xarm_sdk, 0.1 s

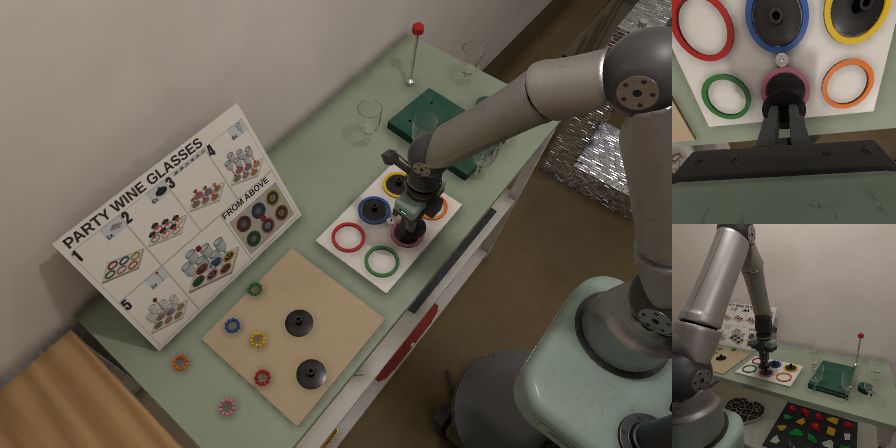R 474 36 72, 0 0 -100, -2 -100 0, 12. Camera 232 568 976, 35 -40 -85, -76 -65 -1
arm.set_servo_cartesian([474.3, 35.7, 72.4, -180.0, 0.1, -1.0])
arm.set_gripper_position(95)

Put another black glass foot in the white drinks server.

arm.set_servo_cartesian([480.4, -13.0, 68.4, -180.0, 0.0, -4.5])
arm.set_gripper_position(56)
